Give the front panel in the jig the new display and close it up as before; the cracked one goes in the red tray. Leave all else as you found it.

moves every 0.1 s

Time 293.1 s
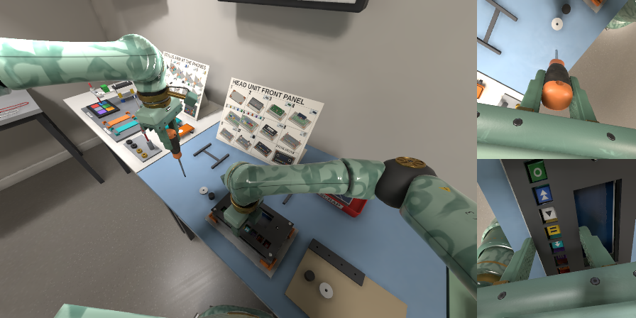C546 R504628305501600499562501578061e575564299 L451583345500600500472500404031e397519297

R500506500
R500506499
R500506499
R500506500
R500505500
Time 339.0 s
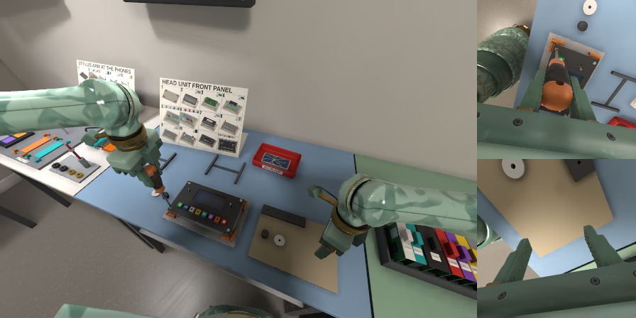C546 R558621292501600499562500578073e625555269 L443593320500600500533500594031e380531284

L499504500501560500500
L499504500501559500500e500507500
L499504500501559500500
L499504500501559500500
L499504500501559500500
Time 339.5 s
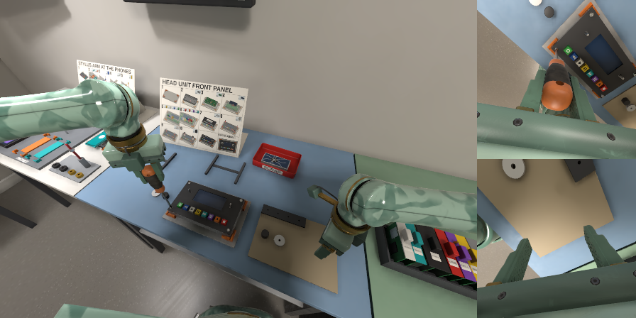C546 R558621292501600499562500578073e625555269 L443593320500600500599500511031e380536284

L499504500500559500500
L500504500500559500500
L500504500501559500500
L499504499501555500500
L499504500500534500500
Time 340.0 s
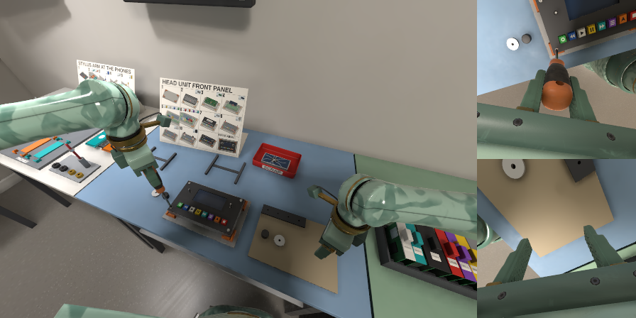C546 R558621292501600499562500578073e625555269 L443593320500600500555500417031e379541284

hold
L500504500500502501500
hold
L499503499
L500499500500496500500
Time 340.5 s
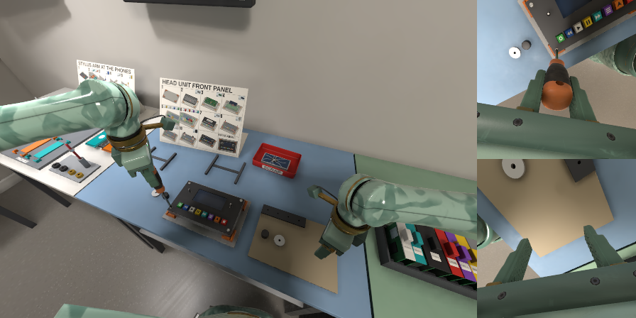C546 R558621292501600499562500578073e625555269 L443593320500600500546500411031e380541284

L500494500500489500500
L501494500500471500500
L501496499500452500500e500488500
L501499500500444500500e500487500
L501499500500443500500
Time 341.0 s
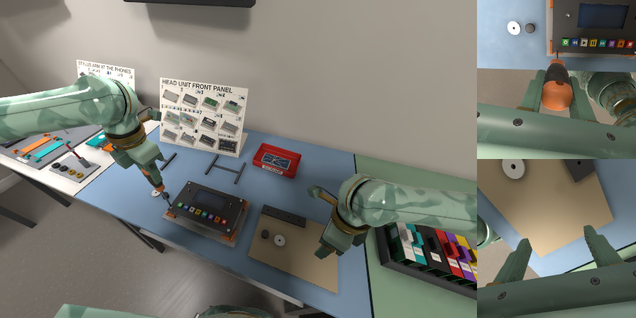C546 R558621292501600499562500578073e625555269 L443591320500600500591500458031e380537284

L501499500500443500500
L500499500500443500500
L500499500499443500500
L501499499499443500500
L500500499500443500500
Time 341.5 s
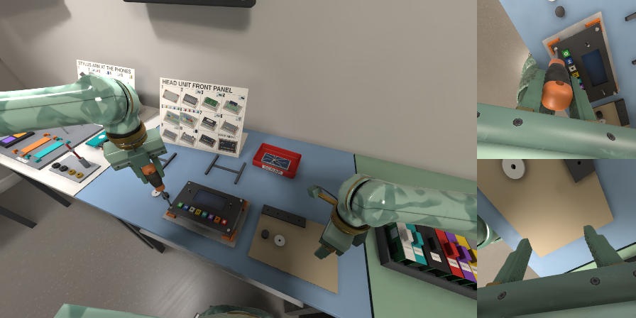C546 R558621292501600499562500578073e626555269 L443591320500600500579500561031e380532284

L500500500500443500500
L500499500500442500500e501487500
L500499500499443500500
L500499500499443500500
L500499500500443500500
